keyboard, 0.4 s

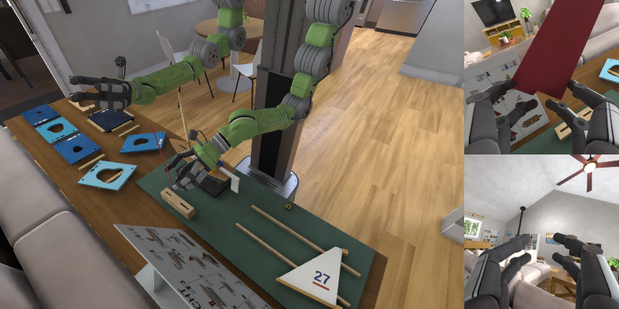R -314 233 435, -7 -46 -89, -98 -16 16, 37, tips 18 -26 147, 18 27 147, -18 26 146, -18 -26 146. L -165 489 398, -77 42 -48, -42 24 88, 79, tips 19 47 146, 18 -48 146, -18 -14 143, -18 14 143. Base. Camera 1452, 0 70 72, 100 1 0

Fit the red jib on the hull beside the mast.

R> d33 f21 w22 i2 q15 j3 L> a16 r9 w8 i3 q4 j5 x15
